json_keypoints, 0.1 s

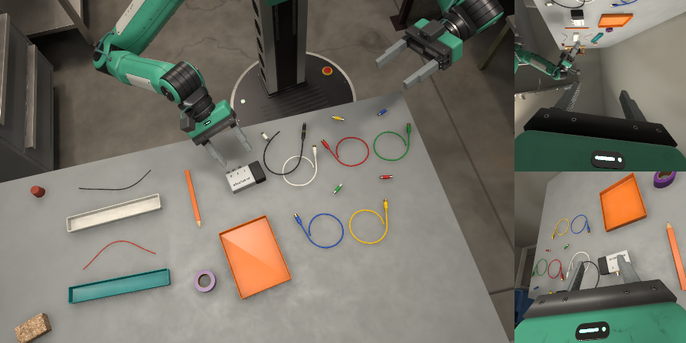R 490 -346 127, 66 28 -70, 3 -94 -35, 63. L 518 20 285, 22 -96 -19, 95 16 27, 77. Camera 915 -366 974, -39 6 -92, 34 94 -9
{"right": {"points": [411.4, -379.9, 211.1, 489.0, -307.5, 141.5, 491.1, -385.0, 112.4]}, "left": {"points": [492.3, 135.2, 307.0, 564.4, 28.1, 297.9, 472.4, 12.4, 271.3]}}

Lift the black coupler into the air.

{"right": {"points": [411.6, -323.0, 216.3, 486.5, -265.3, 133.0, 478.6, -338.4, 110.7]}, "left": {"points": [501.1, 125.3, 307.9, 561.2, 11.9, 301.2, 476.9, 6.7, 264.6]}}
